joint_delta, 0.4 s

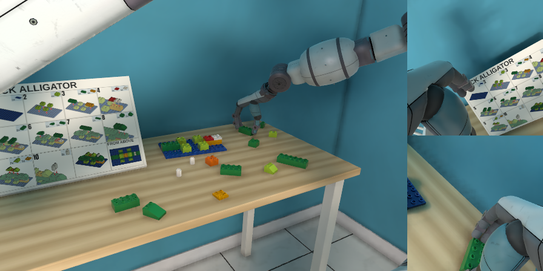R joints 61 49 -80 78 48 -32 33, 760 -327 768, 3 1 -100, 98 22 3, 60, tips 22 17 154, 29 98 155, 6 98 155. L joints 33 53 -3 112 50 -89 20, 637 451 1133, 0 0 -100, -100 0 0, 119, tips 21 14 152, 30 -130 154, 6 -130 154. Torso joints 560. Base. Camera -151 461 1199, 78 -50 -37, -53 -85 1

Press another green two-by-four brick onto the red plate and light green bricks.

R500500500500500500500483t502528495i500482497m500490498 B500500500
